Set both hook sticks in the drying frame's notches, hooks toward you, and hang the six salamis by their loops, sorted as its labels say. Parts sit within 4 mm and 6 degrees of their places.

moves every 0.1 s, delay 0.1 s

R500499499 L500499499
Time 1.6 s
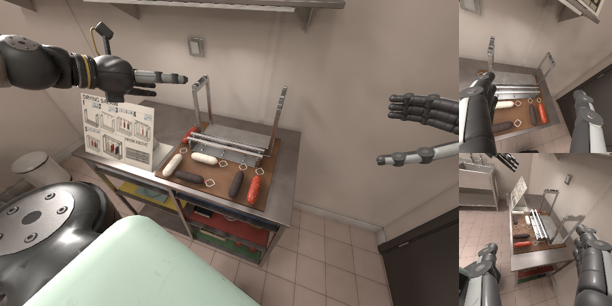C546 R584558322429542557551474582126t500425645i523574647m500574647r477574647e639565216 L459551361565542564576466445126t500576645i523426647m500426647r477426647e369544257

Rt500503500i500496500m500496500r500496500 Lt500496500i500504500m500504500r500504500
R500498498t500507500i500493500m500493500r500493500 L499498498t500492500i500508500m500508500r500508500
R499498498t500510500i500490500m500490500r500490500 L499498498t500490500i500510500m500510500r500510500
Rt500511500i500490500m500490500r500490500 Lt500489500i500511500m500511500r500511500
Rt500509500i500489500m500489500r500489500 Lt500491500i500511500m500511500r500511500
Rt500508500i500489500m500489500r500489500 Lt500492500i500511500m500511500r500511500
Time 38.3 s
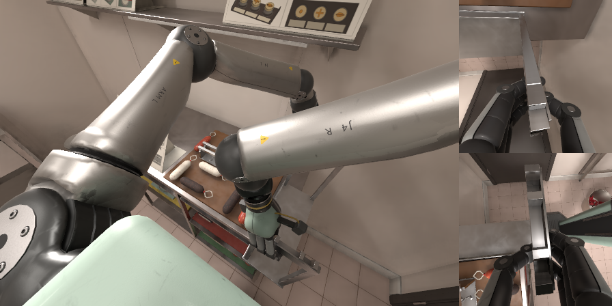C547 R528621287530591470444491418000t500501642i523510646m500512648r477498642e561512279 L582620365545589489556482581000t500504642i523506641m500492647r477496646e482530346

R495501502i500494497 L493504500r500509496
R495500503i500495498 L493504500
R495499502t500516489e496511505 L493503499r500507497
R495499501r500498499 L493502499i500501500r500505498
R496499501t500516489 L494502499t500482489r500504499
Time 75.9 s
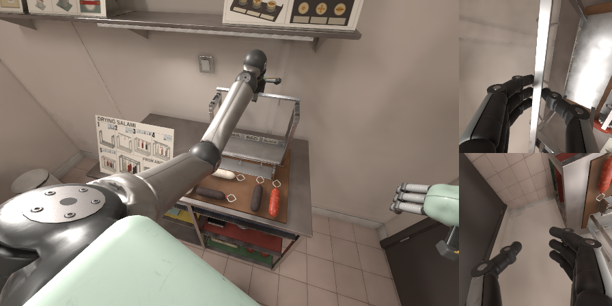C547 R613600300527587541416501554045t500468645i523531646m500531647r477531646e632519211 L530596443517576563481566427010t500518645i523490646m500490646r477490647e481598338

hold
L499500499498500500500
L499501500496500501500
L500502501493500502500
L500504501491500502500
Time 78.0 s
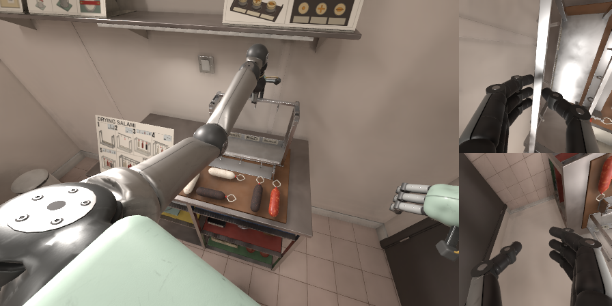C547 R613600300527587541416501554045t500468645i523531646m500531647r477531646e632519211 L531603444513589545479546414013t500519645i523488646m500489647r477489647e487585342

L493488478513500497500t500507500i500491500m500492500r500491500
L489491468515500496500t500510500i500488500m500487500r500487500
L486496460515500496500t500512500i500486500m500486500r500485500
L484508459510500497500t500513500i500486500m500486500r500486500
L482520463504500498500t500513500i500487500m500487500r500487500
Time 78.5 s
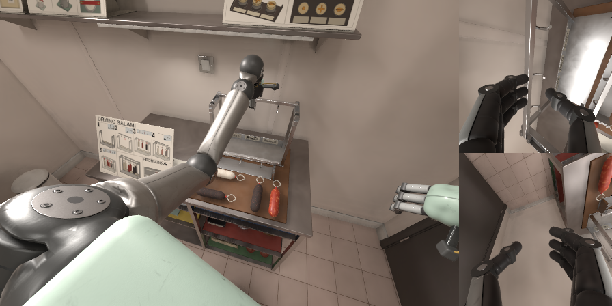C546 R613600300527587541416501554045t500468645i523531646m500531647r477531646e632519211 L527598431518575564482567428032t500528645i523478647m500478647r477477647e477608332

L480531467499500499500t500510500i500489500m500489500r500490500
L479538470496500501500t500506500
L479540471494500501500t500502500
L479540471493500501500
L478540471493500501500t500499500
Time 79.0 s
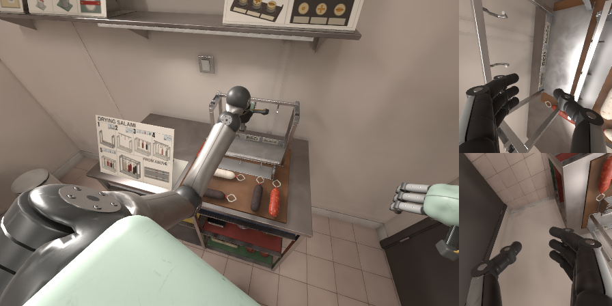C546 R613600301527587541416501554045t500468645i523531646m500531647r477531646e633520211 L517615413519575564482566427058t500540645i523464647m500464647r477464647e466626316

L478539472494500501500
L478541471494501501500
L479540471494501501500
L479540471494500501500
L479539472494500501500
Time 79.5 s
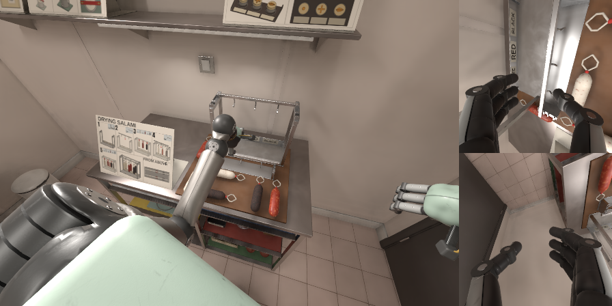C546 R613600301527587541416501554045t500468645i523531646m500531647r477531646e633520212 L505637398518582554480557420058t500539645i523463647m500463647r477464647e461637296

L480536474494500501500
L483531477495500501500
L488524483497500501500
L492516489498500501500
L495507494
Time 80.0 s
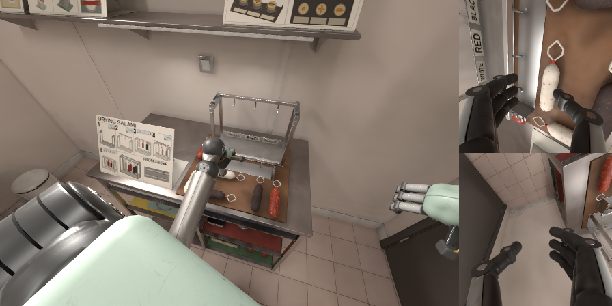C546 R614600301527587541416501554045t500468645i523531646m500531647r477531646e633520212 L496656385517587547479550416058t500539645i523463647m500463647r477464647e459641279

hold
hold
hold
L499501500498500501500
L499503501495501502500
